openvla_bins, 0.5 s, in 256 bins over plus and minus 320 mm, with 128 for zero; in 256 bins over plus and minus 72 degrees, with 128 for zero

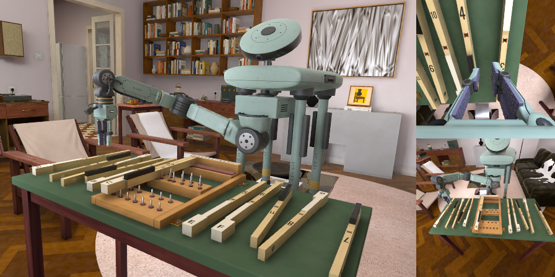R -408 9 1197, -2 98 18, -80 -13 59, 24. Base. Camera 1229, 4 -98 -18

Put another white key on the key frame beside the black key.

116 137 138 127 129 128 52 128 128 128
